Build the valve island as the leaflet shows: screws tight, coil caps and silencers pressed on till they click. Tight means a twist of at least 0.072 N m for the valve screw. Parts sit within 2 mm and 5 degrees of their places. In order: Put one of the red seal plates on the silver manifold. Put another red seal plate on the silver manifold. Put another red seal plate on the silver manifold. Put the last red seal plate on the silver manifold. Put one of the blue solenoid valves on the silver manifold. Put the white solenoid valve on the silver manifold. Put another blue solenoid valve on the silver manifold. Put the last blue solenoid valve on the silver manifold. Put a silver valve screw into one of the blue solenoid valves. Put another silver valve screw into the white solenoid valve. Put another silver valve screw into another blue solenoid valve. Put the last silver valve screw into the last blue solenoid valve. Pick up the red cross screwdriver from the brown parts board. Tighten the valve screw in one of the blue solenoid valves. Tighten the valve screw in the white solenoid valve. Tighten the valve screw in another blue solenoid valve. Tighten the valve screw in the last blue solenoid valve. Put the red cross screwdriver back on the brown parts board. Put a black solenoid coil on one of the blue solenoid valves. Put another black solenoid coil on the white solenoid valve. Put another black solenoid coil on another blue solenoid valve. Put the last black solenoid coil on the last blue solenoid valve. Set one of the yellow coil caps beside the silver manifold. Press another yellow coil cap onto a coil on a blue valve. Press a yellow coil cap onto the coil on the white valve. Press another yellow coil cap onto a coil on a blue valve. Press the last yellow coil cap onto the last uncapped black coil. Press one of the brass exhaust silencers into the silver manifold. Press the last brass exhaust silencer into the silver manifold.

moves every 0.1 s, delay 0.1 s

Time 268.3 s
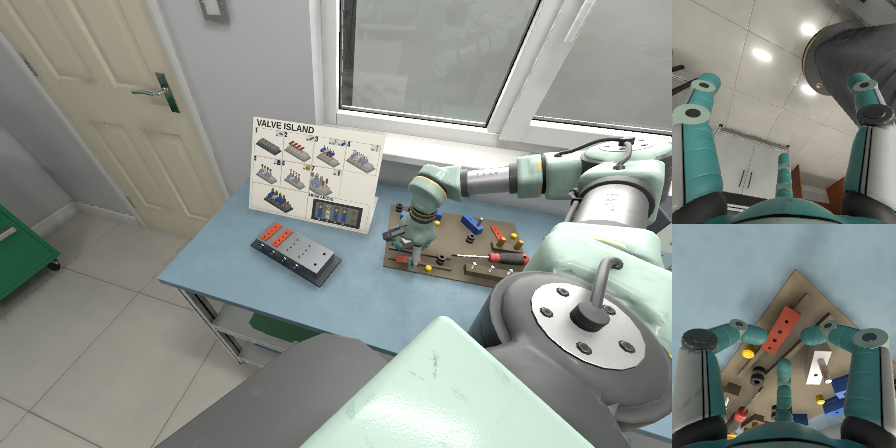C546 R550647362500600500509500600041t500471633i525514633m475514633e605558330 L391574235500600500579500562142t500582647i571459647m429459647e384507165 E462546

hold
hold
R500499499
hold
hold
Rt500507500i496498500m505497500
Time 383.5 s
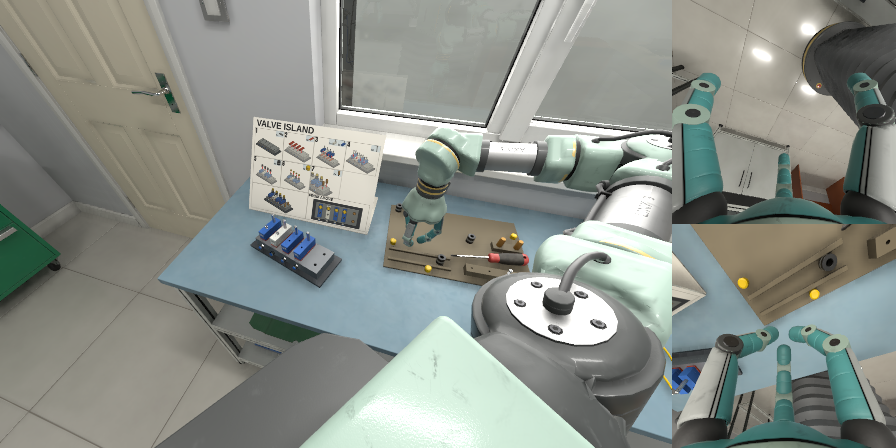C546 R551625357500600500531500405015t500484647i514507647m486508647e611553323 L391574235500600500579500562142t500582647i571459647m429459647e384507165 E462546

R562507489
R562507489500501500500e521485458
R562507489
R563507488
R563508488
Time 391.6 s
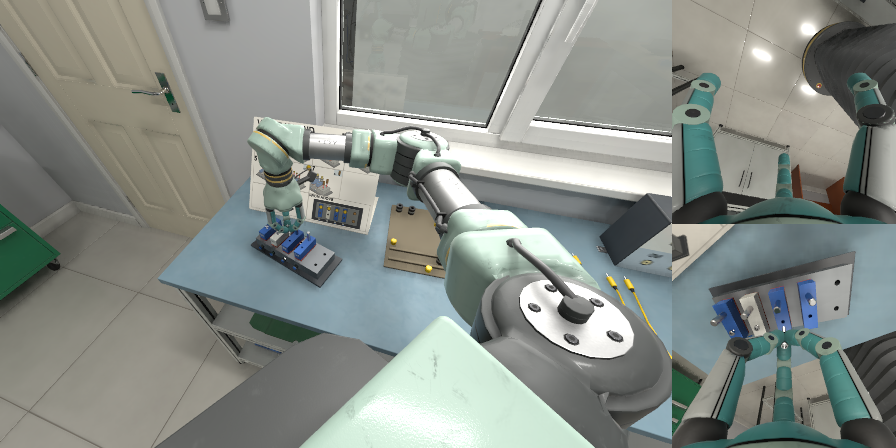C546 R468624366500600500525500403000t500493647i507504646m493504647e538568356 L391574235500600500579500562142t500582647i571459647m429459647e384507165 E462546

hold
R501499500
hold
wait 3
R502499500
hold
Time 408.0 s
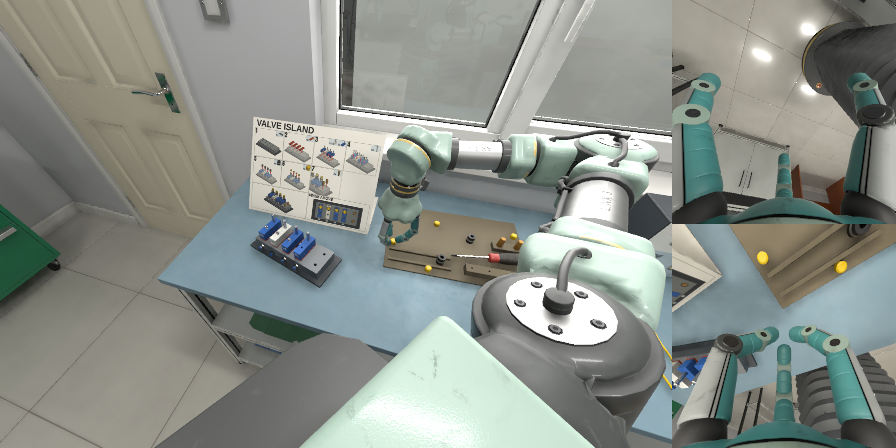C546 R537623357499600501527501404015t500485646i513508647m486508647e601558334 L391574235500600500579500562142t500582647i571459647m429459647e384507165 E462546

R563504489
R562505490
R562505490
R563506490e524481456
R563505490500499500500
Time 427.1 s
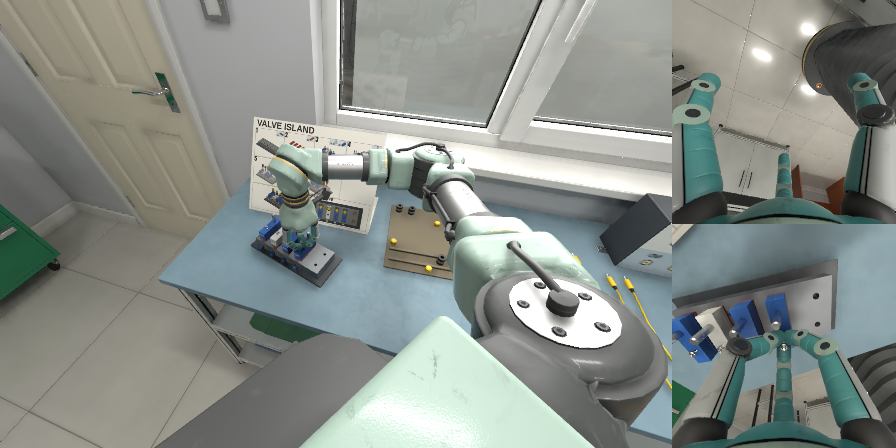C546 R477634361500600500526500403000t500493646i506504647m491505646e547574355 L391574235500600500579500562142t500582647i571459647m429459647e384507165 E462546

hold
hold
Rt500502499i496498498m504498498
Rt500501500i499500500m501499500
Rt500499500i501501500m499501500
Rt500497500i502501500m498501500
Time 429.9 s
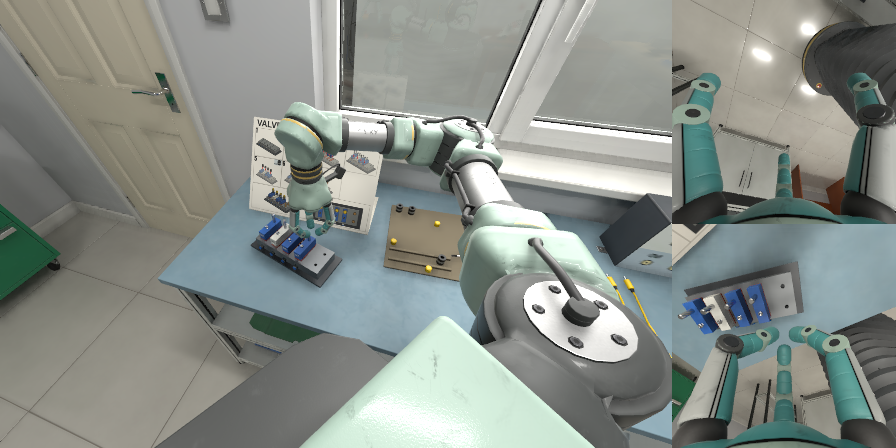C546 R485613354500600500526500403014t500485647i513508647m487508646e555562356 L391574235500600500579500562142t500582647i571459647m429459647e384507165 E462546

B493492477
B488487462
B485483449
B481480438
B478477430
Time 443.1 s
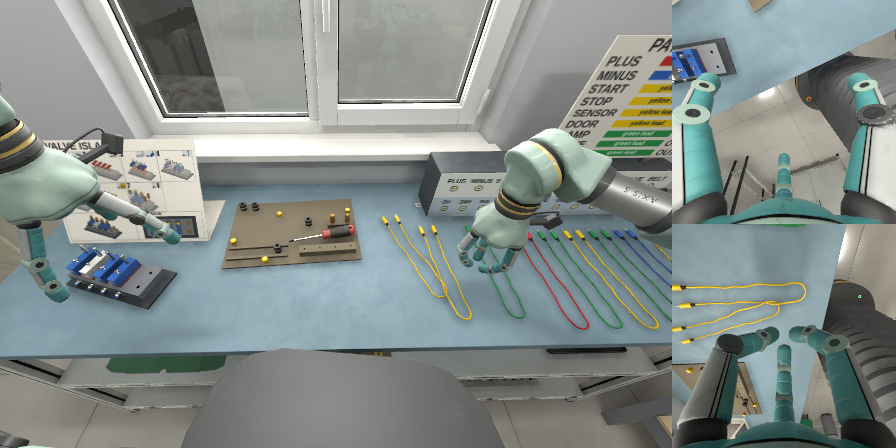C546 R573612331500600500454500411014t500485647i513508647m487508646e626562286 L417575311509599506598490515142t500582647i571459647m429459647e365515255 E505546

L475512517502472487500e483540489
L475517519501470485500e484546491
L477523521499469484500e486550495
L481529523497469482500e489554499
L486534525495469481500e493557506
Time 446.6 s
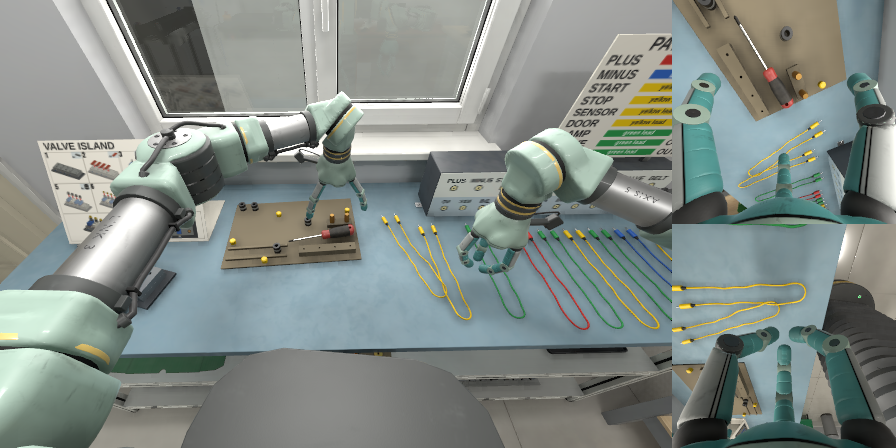C546 R573612330500600500454500411014t500485647i513508647m487508646e626562285 L498613383496598519479480596142t500582647i571459647m429459647e444554328 E505546

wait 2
L498498498
L497498497
hold
L498498498
hold
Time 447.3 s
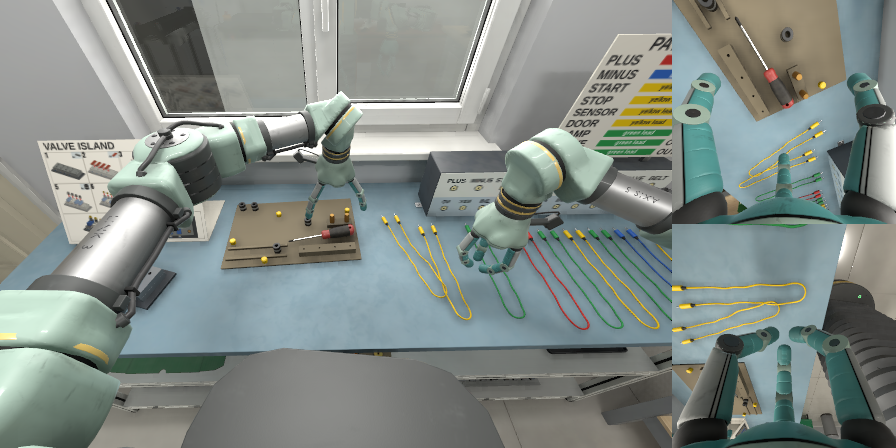C546 R573612330500600500454500411014t500485647i513508647m487508646e626562285 L497613382496598519479480596142t500582647i571459647m429459647e443554328 E505546

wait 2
L499509498t500495500i496503500m504503500
L499522498t500488500i489506500m511506500
L499538498t500488500i490506500m510506500
L499546499t500491500i491505500m509505500
L499551499t500494500i490505500m510505500
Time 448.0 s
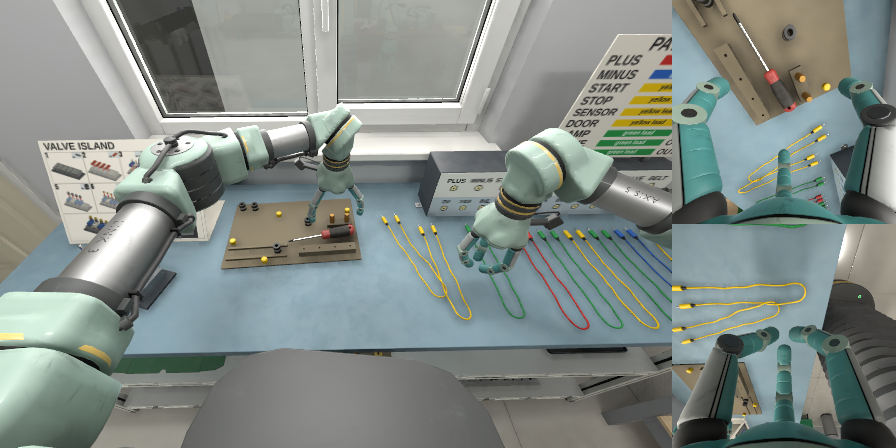C546 R573612331500600500454500411014t500485647i513508647m487508646e626562285 L497620382496598519479480596126t500571647i561465647m439465647e443558328 E505546

L499549499t500495500i490505500m510505500
L499540498t500495500i491505500m509505500
L499528498t500493500i491506500m509506500
L499515498t500492500i490506500m510506500
Lt500492500i490506500m510506500
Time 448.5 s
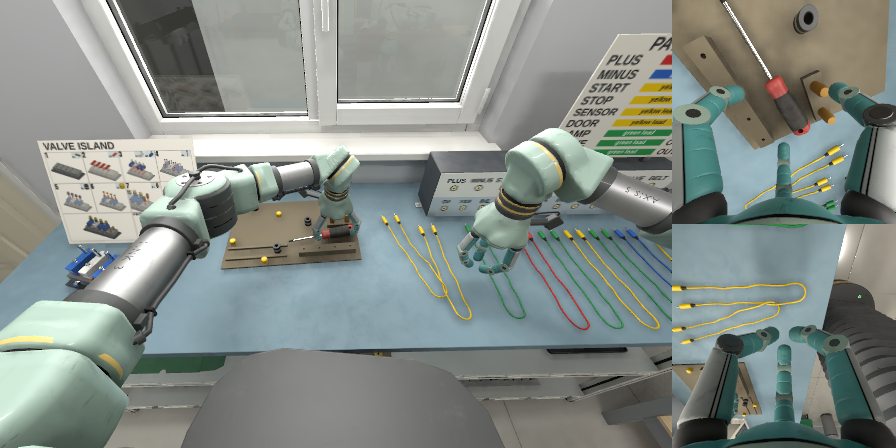C546 R573612330500600500454500411014t500485647i513508647m487508646e626562285 L497640382496598519479480596099t500561647i548472647m452472647e445571327 E505546

Lt500492500i490506500m510506500
Lt500492500i490506500m510506500
Lt500492500i491505500m509505500
Lt500489500i495503500m505503500
Lt500488500i496502500m504502500
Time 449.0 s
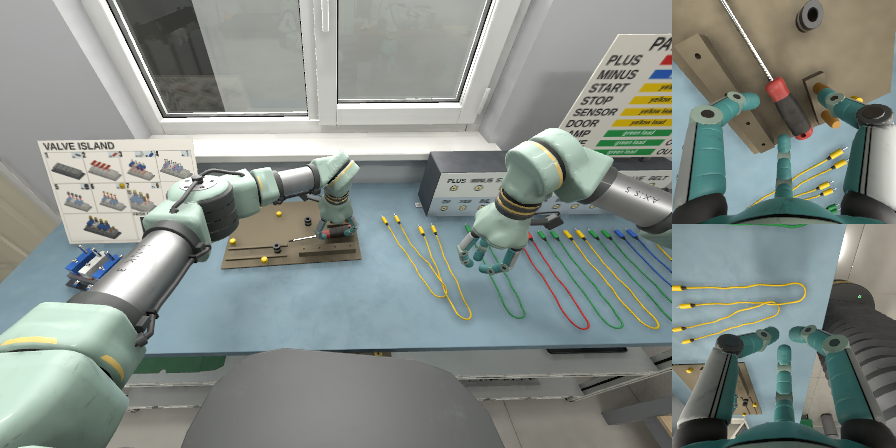C546 R573612330500600500454500411014t500485647i513508647m487508646e626562285 L497642382496598520479480596068t500549647i533481647m467481647e445572327 E505546

Lt500488500
Lt500495499i493504498m507504498
Lt500487496i481511493m519511493
L499500499t500497500i501499500m499499500
L499507498i507496502
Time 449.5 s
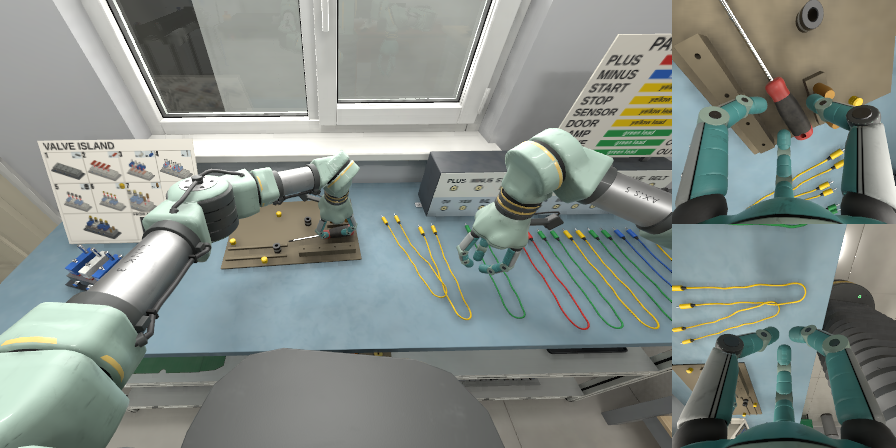C546 R573612330500600500454500411014t500485647i513508647m487508646e626562285 L497642382496598519479480596043t500535646i523487645m477487645e445573326 E505546

L500515497
L500518497
L499515499
L498508500m499500500
L498503499500501500500
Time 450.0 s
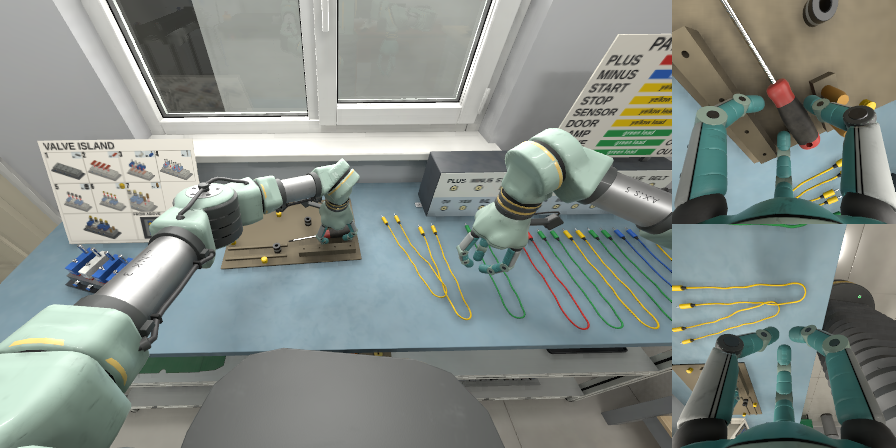C546 R573612330500600500454500411014t500485647i513508647m487508646e626562285 L498648382496598519479480596052t500534647i529483647m471483647e447576326 E505546

hold
hold
hold
Lt500494500i496502500m504502500
hold
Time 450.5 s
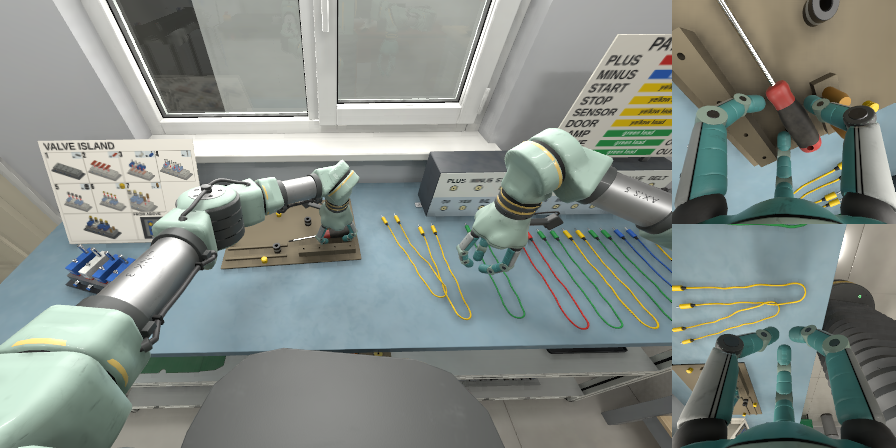C546 R573612331500600500454500411014t500485647i513508647m487508646e626562285 L497649382495598519480481596051t500534647i529484646m471483647e447576326 E505546

Lt500494500i496502500m504502500
Lt500500499i496501500m504502500
Li496502500m504503500
Li496502500m504503500
L499498499i496502500m505503500
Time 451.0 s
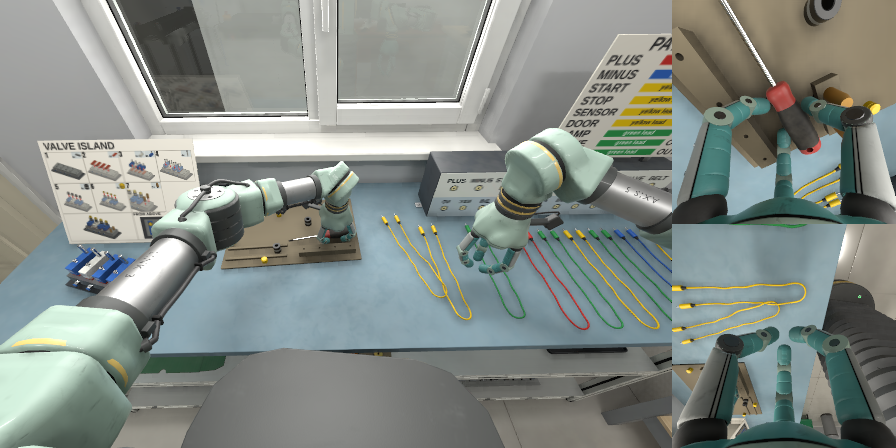C546 R573612330500600500454500411014t500485647i513508647m487508646e626562285 L497649382496598519480480596042t500531647i524487646m475485647e447577326 E505546

Lt500500501i496502500m505503500
Li496502500m506503499
Li496502500m506504499
Lt500499499i496502500m506504499
Lt500499499i496502500
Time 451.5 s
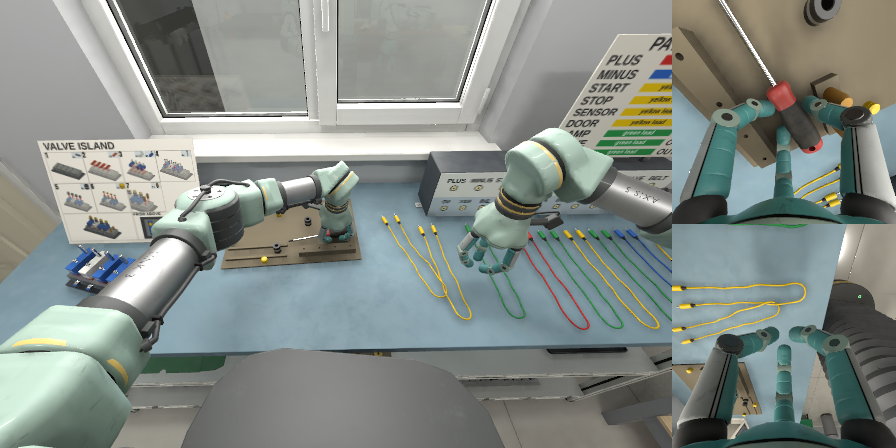C546 R573612330500600500454500411014t500485647i513508647m487508646e626562285 L497649382496598519480480596034t500532648i517490647m481488647e447577326 E505546

Li496502500m500501499
Li496503500
Lt500497499i498501499m503503499
Lt500494498i495503497m508506497
Lt500491497i492505495m512508495
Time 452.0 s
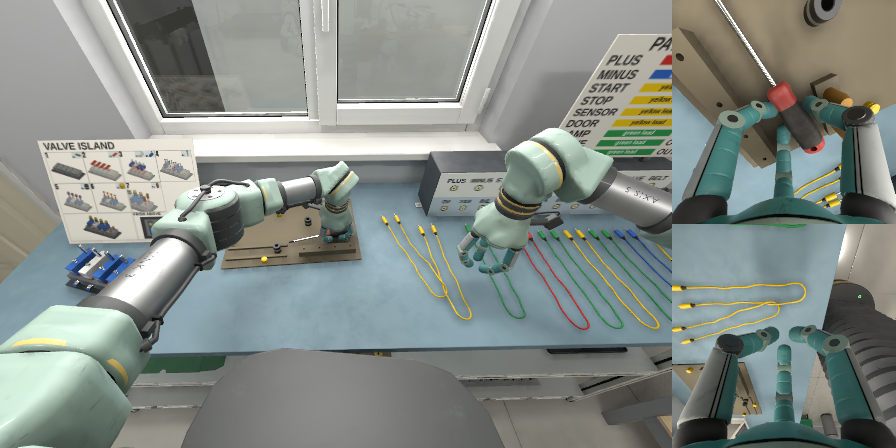C546 R573612330500600500454500411014t500485647i513508647m487508646e626562285 L497649382496598519480480596031t500532647i514491647m482489647e447577326 E505546

Lt500491497i492506495m511507495
Lm507506496
Li495505497
Rt500492500i507504500m493504500 L499491499i495506497m504506498
Rt500483500i514508500m486508500 L499479499
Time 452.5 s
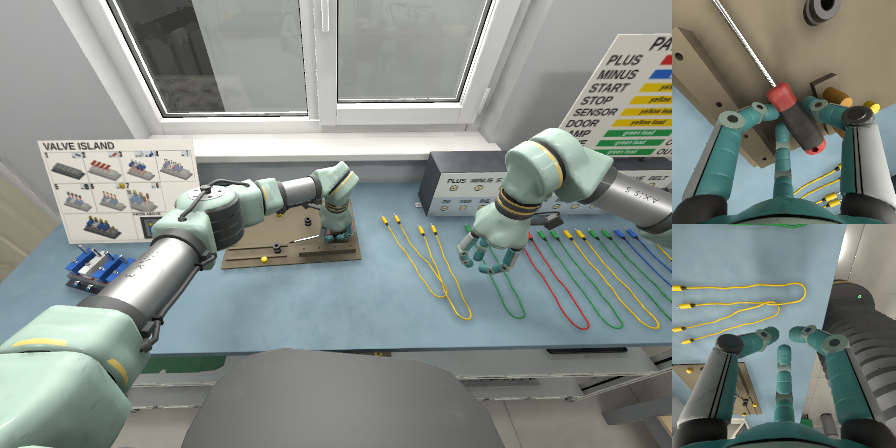C546 R573612330500600500454500411015t500485647i513508647m487508646e626562285 L497649382496598519480480596025t500531646i512492645m487490645e447577326 E505546

Rt500483500i515509500m485508500 L498467496500500498500
L498461490499501496500
L497463482497503492500
L497469474496506488500i496507497m503507497
L495476468495507484500
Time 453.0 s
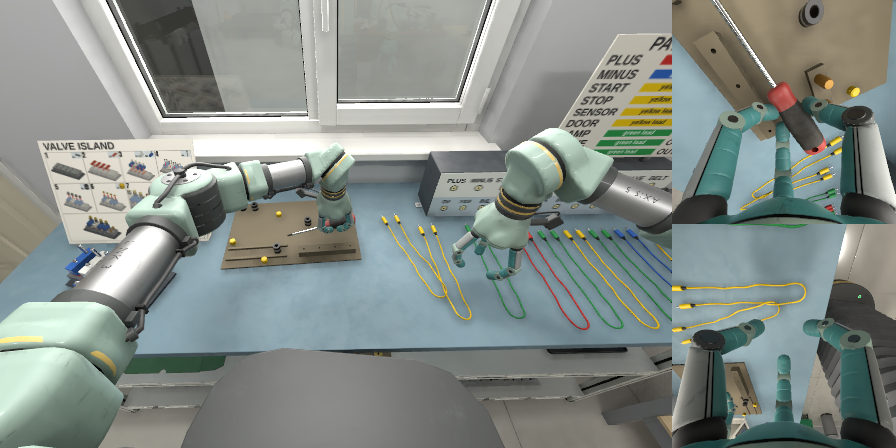C546 R573612330500600500454500411051t500466647i529517647m471517646e626562285 L497635378502598517480483597025t500531646i511492645m487490646e440570327 E505546

L495479465495508483500e456511491
R494496499500500502500 L495480464495508482500
R485492499500500506500 L496480464495508482500
R472487499500501511500 L496480464496508482500
R460482498501502516500 L496480464496508482500i497507497m502506498
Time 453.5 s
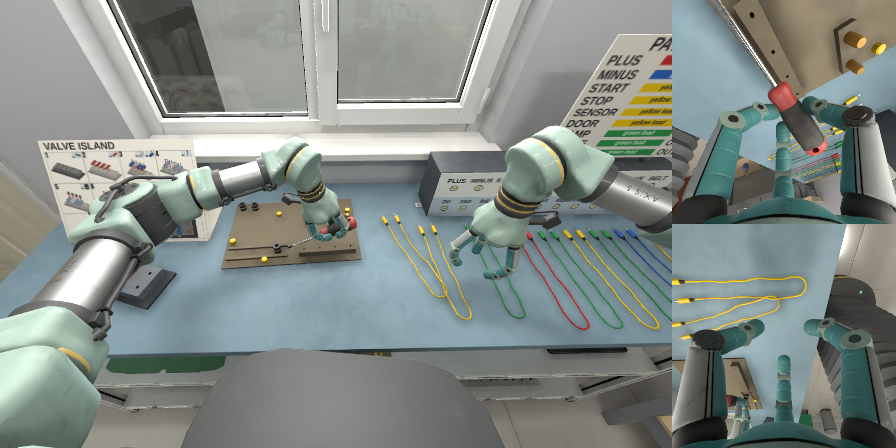C546 R570611331495600500454498411052t500466647i529517647m471517646e626563285 L497626362530595509490494599025t500532646i511493645m487491645e420573322 E505546

R453479498501502519500 L496480464497508482500
R450478498501502521500 L496480464497507482500
R450478498501501521500 L496480464497507482500
R450478497501501521500 L496481465497507481500t500490497i498507497m501507498
R450478497501502521500 L497480464498507482500
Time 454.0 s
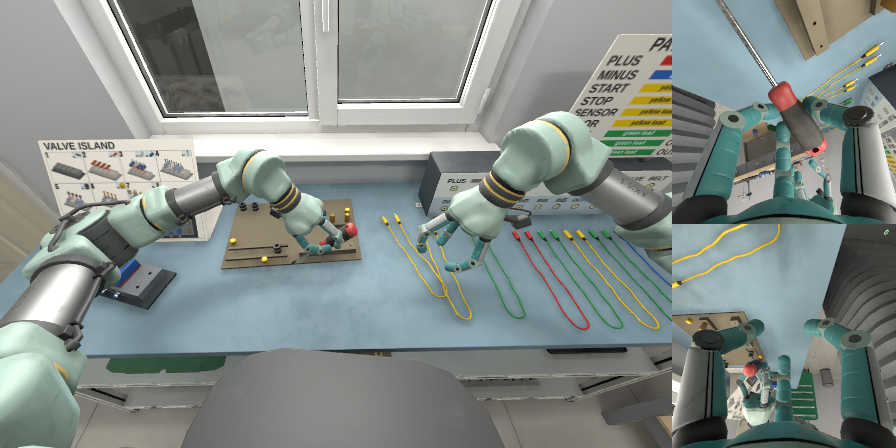C546 R548602330466594501454485412052t500466647i529517647m471517646e621569289 L496617346556583500501499600025t500532646i512493645m487491645e404580314 E505546

R449478498501502521500 L497479462499506484500
R450478498501502521500 L497479462499504489500
R451478498501502521500 L498482467499502494500
R457481498501502519500 L499487476
R467486498501501515500 L500492487
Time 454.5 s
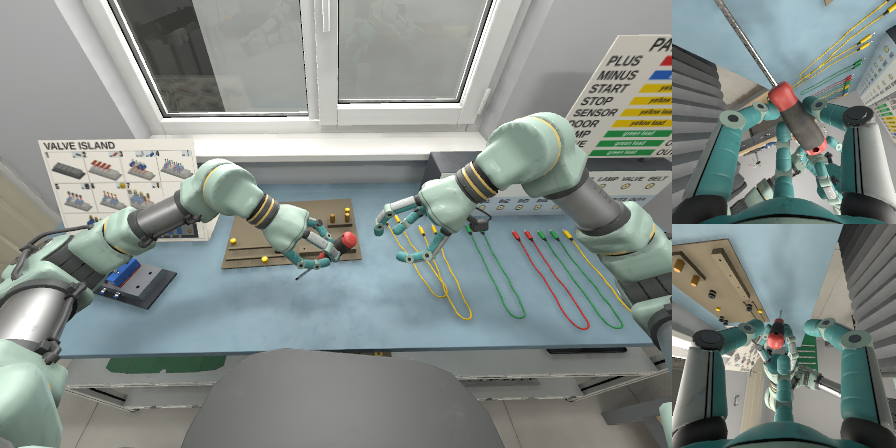C546 R524592329438578504459471414052t500466647i529517647m471517646e613580294 L496608330570571495507500600025t500532647i512494645m487491645e394586305 E505546

R480491498501501509500
R490495498
R497497499
hold
hold
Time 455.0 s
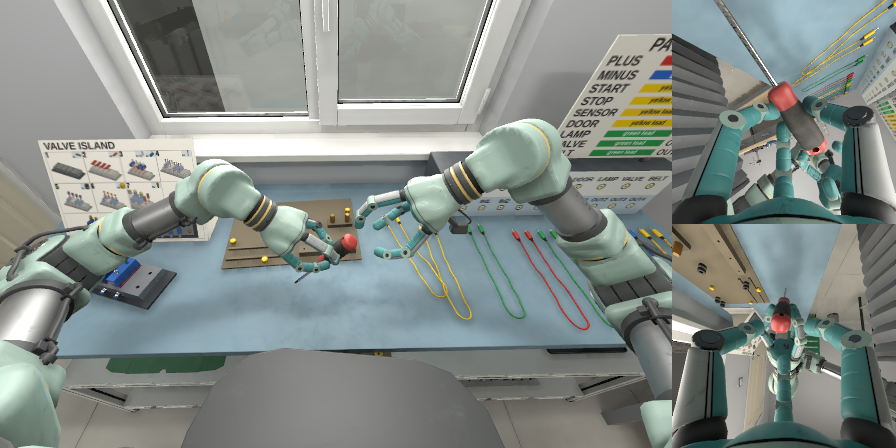C546 R517589329430571505461468414052t500466647i529517647m471517646e608585296 L496607329571571494507501600025t500532647i512494645m487491645e393585304 E505546

hold
hold
hold
L502499499
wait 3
R493502501499499497500 L500498499
R486506503497499494500
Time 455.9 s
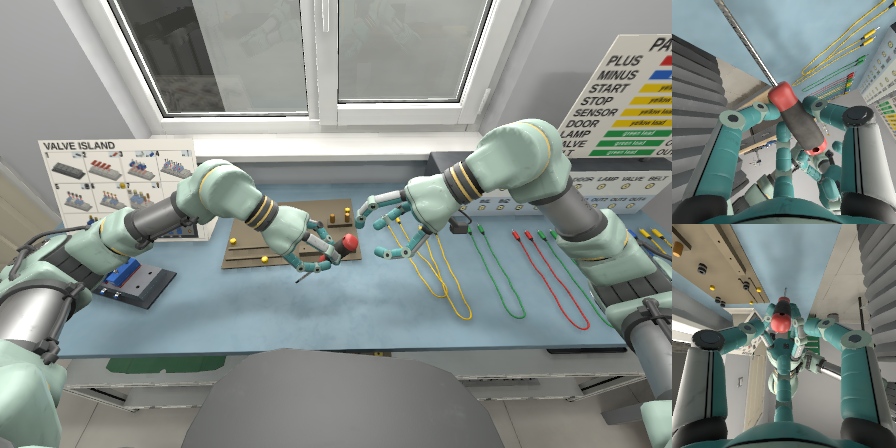C546 R517589329430571505461468414052t500466647i529517647m471517646e608585296 L496608329571571494507501600025t500532647i512494645m487491645e393585304 E505546

R480510504496498492500
R480512504496499493500
R482513502 Li498506498m500506499
R485514500
R487515499
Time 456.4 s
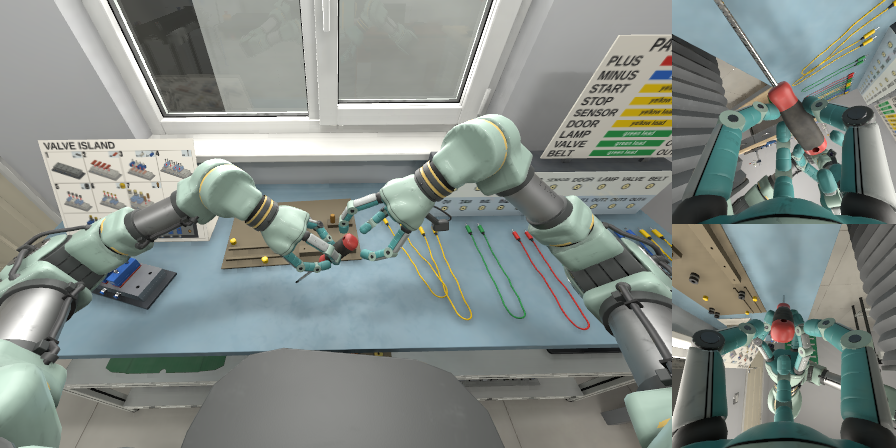C546 R510594331437577500460467415052t500466647i529517647m471517646e601583302 L496607329571571494507501600025t500532647i512493645m486491645e393585304 E505546

R489514499
R493509499
hold
hold
R500499498
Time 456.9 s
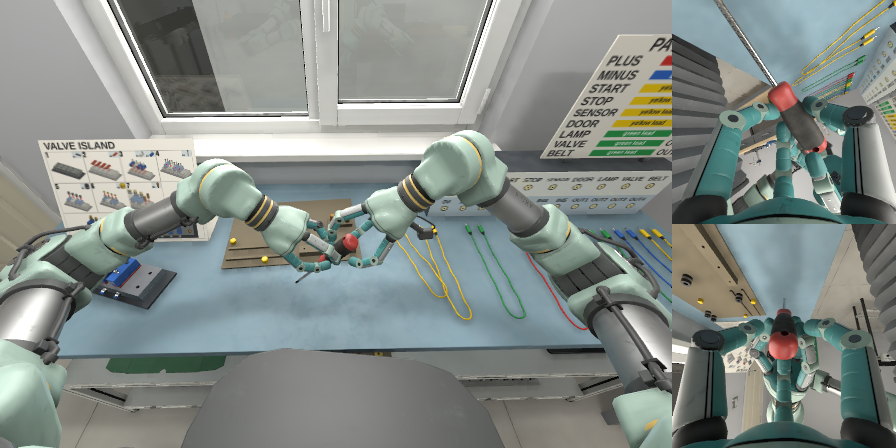C546 R505599331437577500459467415052t500466647i529517647m471517646e598586303 L496607329571571494507501600025t500532647i512493645m486491646e393585304 E505546

hold
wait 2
Rt500505500i496497500m503498500
Rt500513500i489493500m510494500
Rt500513500m510494500
Rt500506500i493496500m510495500
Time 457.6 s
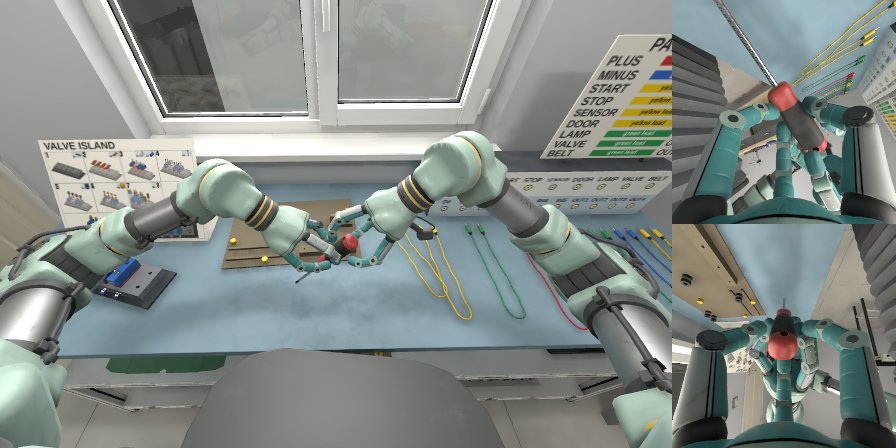C546 R505599331437577500459467415042t500472647i526515647m474515647e598586303 L496607329571571494507501600025t500532647i512493645m486491646e393585305 E505546

Rt500500499i495497499m504498500
Rt500505498i495497498m504498499
Rt500514495i486492493m512493494
Rt500519492i480489489m518490489
Rt500517493
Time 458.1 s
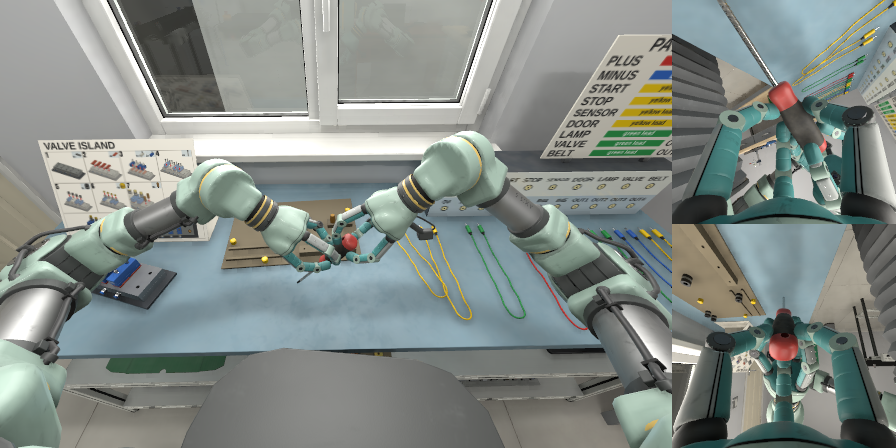C546 R505599331437577500459467415027t500478647i519511647m482510647e598586303 L496607329571571494507501600025t500532646i512493645m486491646e393585304 E505546

Rt500514494i484490491m514491492
Rt500511495i487491493m510493495
Rt500512495i486490492m511493494
Rt500513494i485489491m512492493
Rt500514494i484488491m513492493
Rt500515493i483488490m514491492 Lt500492498i498505498m501504499
Ri482487489m515491491 Lt500497500i499502500m500502500
Rt500516492i482487488m516490490 Lt500501500i501500500m499500500
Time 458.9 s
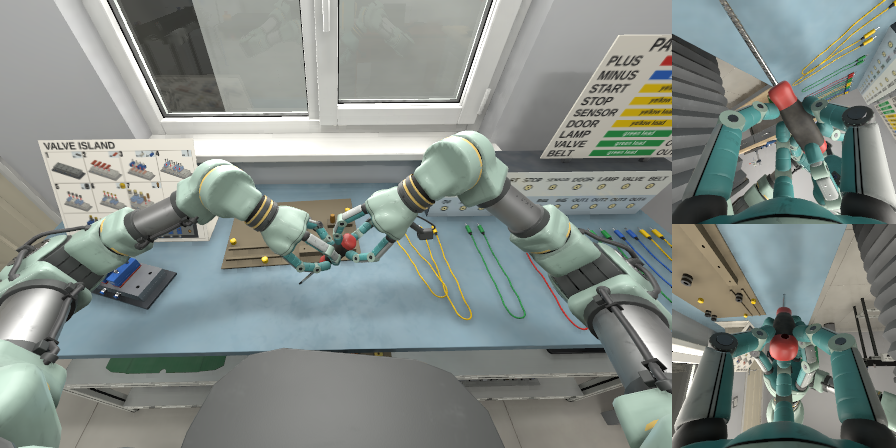C546 R505599331437577501459467415022t500480646i517510646m484509645e598586303 L496607329571571494507501600026t500532647i512493646m487491645e393585304 E505546

Rt500513494i486489491m512493493 Lt500502500i502499500m498499500
Rt500512495i486489492m512493494 Lt500503499i503499499m496499500
Lt500504499i504498499m495498500
Rt500513494m513492493 Lt500511500i520489500m480491501
Lt500508500i521488500m477489500
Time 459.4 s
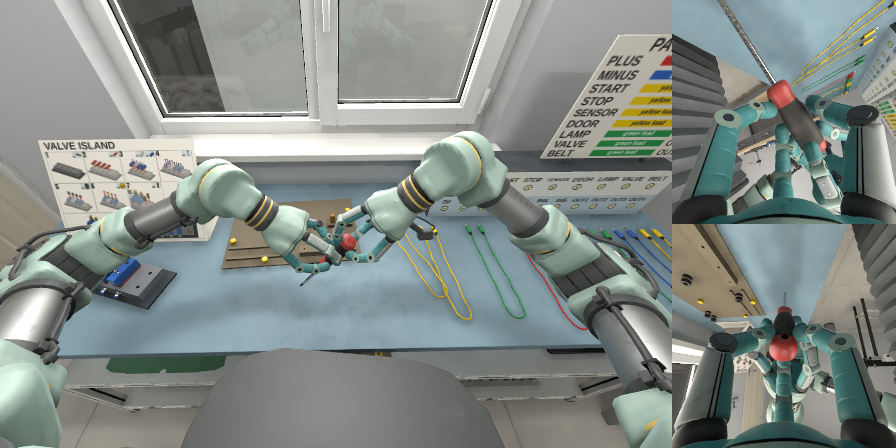C546 R505600331437578500459467415022t500480646i516510646m484509645e598586303 L496607329571571494507501600035t500537646i516490645m483488645e393585305 E505546

Ri487488492m512493493 Lt500503501i515492501m485493501
Lt500497500i505497500m495498500
Lt500496500i501499501
Rt500512495i488489493m511493494
Lt500498500
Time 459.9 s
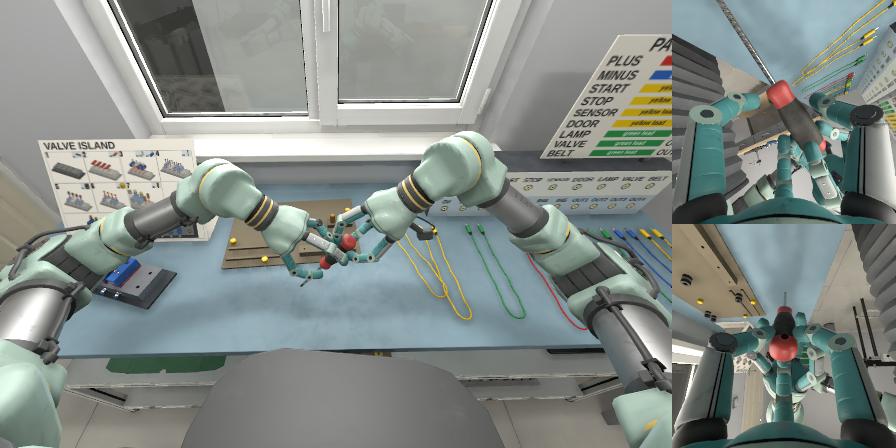C546 R505599331437578500459467415022t500480646i517510646m484509645e598586303 L496607329571571494507501600064t500540647i534480647m466480646e393585305 E505546

Lt500499500
L499497499
L490489500
L480479501
L469470502
L464467502
